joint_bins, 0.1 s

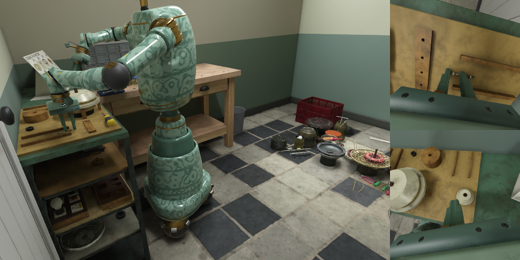R joints 59 87 -57 137 85 -66 -132, 431 -301 988, 52 24 -82, 42 -91 0, 0. L joints 73 31 -77 88 103 -107 3, 517 155 849, 0 0 -100, 100 6 0, 23. Torso joints 310. Base. Camera 487 1223 1237, -42 -80 -42, -87 49 -5

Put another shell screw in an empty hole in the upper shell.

128 128 128 128 128 128 128 0 131 127 127 129 131 123 126 52 128 128 128 128
